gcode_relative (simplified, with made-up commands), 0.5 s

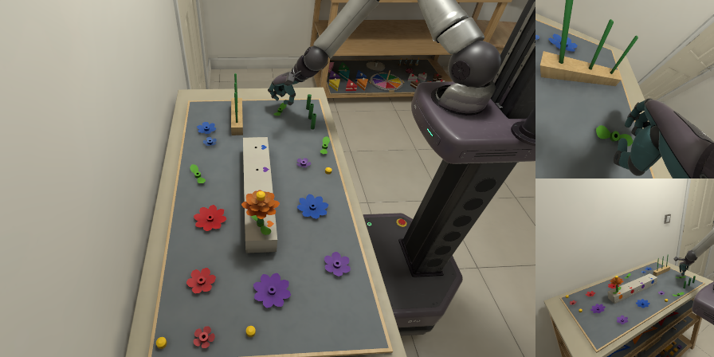R 508 -319 49, 0 0 -100, 76 -65 0, 11, tips 17 28 107, 18 65 108, 6 44 74, -10 40 66, -21 39 60. Base. Camera 646 812 819, -6 -69 -72, -100 6 2

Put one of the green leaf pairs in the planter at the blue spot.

G91 G1 X-0.2 Y-0.3 Z-11.2 A0.0 B0.0 C0.0 S11.8
